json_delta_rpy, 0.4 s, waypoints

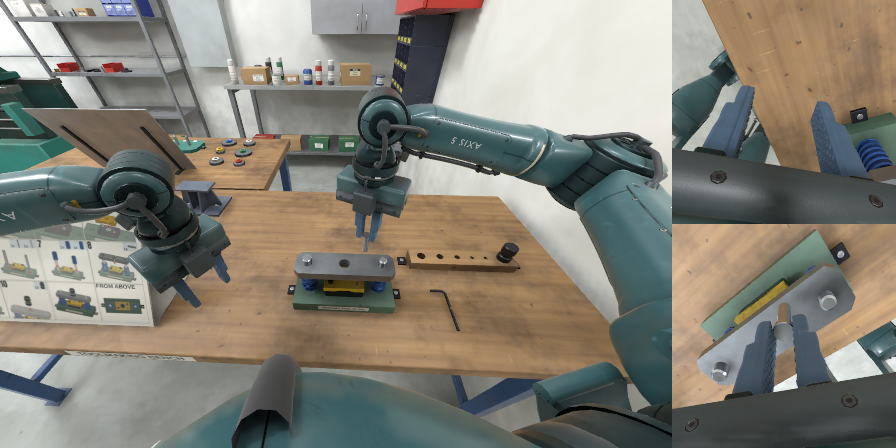R 404 -144 177, 1 0 -100, -64 -77 0, 15. L 376 150 133, 0 0 -100, 69 -73 0, 47. Base. Head -13 41. Camera 111 -18 474, 73 -16 -66, -22 -98 0

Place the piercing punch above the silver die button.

{"right": {"position": {"x": -11.2, "y": 44.7, "z": -6.9}, "rotation": {"roll": 0.4, "pitch": 0.0, "yaw": 0.0}, "grip": 0.07}, "left": {"position": {"x": 0.1, "y": 0.0, "z": 0.3}, "rotation": {"roll": -0.1, "pitch": 0.0, "yaw": 0.0}}, "base": {"forward": 0.0, "left": 0.1, "turn_left": 0.0}, "head": {"pan": 0.1, "tilt": 0.0}}
